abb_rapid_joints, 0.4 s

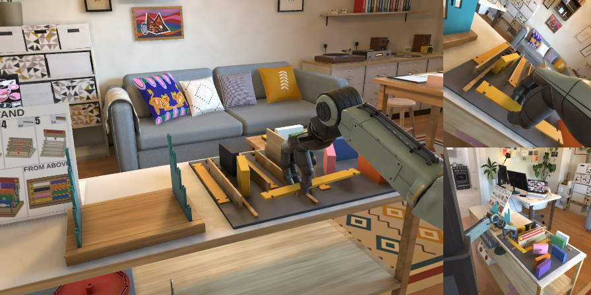R joints 63 -13 125 -8 -74 5, 251 -369 72, -6 -6 -100, 34 -94 4, 26, tips 20 29 149, 31 74 150, 8 75 150, -13 52 67. Torso joints 674. Base. Camera 421 419 469, 2 -94 -35, -100 -1 -4
MoveAbsJ [63.3,-12.8,125.3,-7.9,-74.0,4.7], vmax, fine, tool0;
g_MoveTo 25.9;
Set_thumb [19.6,29.2,148.7];
Set_index [30.7,73.7,149.9];
Set_middle [8.0,74.8,149.9];
Set_ring [-13.4,52.1,67.3];
Set_torso [673.6];
Set_base [0.0,0.0,0.0];

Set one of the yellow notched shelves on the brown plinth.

MoveAbsJ [60.7,-12.5,125.5,-9.6,-75.0,7.0], vmax, fine, tool0;
g_MoveTo 11.4;
Set_thumb [20.6,43.4,145.6];
Set_index [29.8,67.4,148.1];
Set_middle [8.2,68.5,147.8];
Set_ring [-13.3,52.3,67.3];
Set_base [0.2,0.0,0.0];
